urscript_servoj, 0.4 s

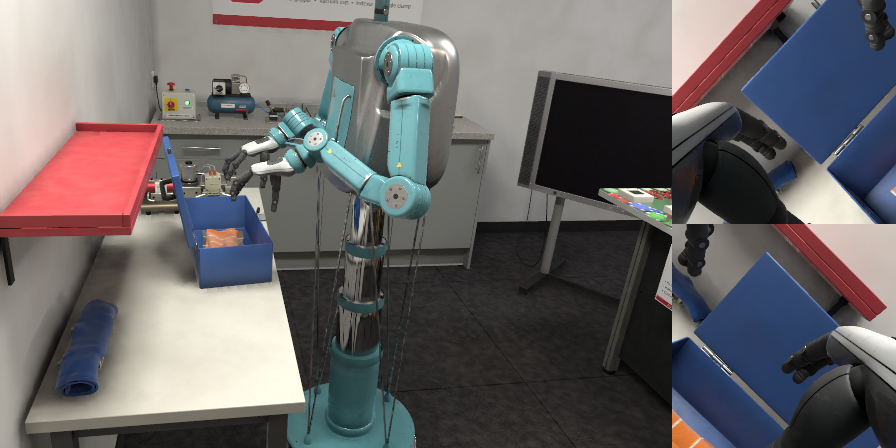R joints 2 25 -50 129 -23 -72 49, 350 -79 253, 30 6 -95, 94 16 31, 92, tips 15 -7 124, 21 100 125, 4 100 125. L joints 2 29 -50 131 -23 -74 53, 349 100 253, 31 -3 -95, -95 11 -31, 92, tips 15 7 124, 21 -101 126, 4 -100 126. Torso joints 579. Base. Camera 545 1508 768, -26 -89 -37, -96 26 6
servoj([0.0355, 0.4347, -0.8781, 2.2593, -0.3945, -1.2584, 0.8493]) # right
rq_move(11) # right
set_thumb([0.015, -0.007, 0.124]) # right
set_index([0.021, 0.100, 0.125]) # right
set_middle([0.004, 0.100, 0.125]) # right
servoj([0.0319, 0.5003, -0.8777, 2.2886, -0.4096, -1.2863, 0.9240]) # left
rq_move(10) # left
set_thumb([0.015, 0.007, 0.124]) # left
set_index([0.021, -0.101, 0.126]) # left
set_middle([0.004, -0.100, 0.126]) # left
set_torso([0.579])
set_base([0.000, 0.000, 0.0000])

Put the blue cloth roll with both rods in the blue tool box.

servoj([0.0357, 0.4328, -0.8794, 2.2592, -0.3964, -1.2602, 0.8485]) # right
set_thumb([0.015, -0.006, 0.124]) # right
servoj([0.0308, 0.5026, -0.8768, 2.2898, -0.4089, -1.2846, 0.9251]) # left
rq_move(11) # left
set_thumb([0.015, 0.007, 0.125]) # left
set_index([0.021, -0.100, 0.126]) # left
set_base([0.019, 0.114, -0.0204])
